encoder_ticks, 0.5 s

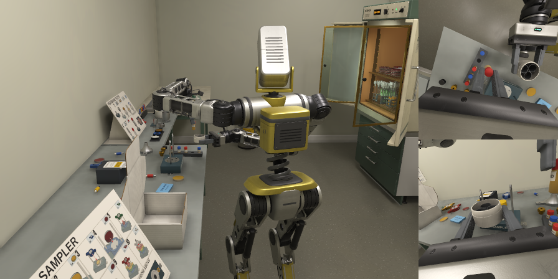R joints 35 -1 -57 78 -72 39 -77, 380 242 138, -8 100 0, 100 8 0, 57. L joints 99 50 -92 84 -74 89 -61, 497 249 208, -2 -22 -97, -100 10 -1, 17. Torso joints 396. Base. Camera -1305 648 687, 92 -25 -30, -27 -96 -1
2449,2035,1400,2933,1232,2495,1175,57,3174,2622,1004,3008,1210,3063,1354,17,396,0,0,2048

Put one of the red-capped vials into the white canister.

2450,2035,1400,2933,1231,2494,1176,47,3240,2673,1072,3143,1307,3236,1084,14,396,0,0,2048
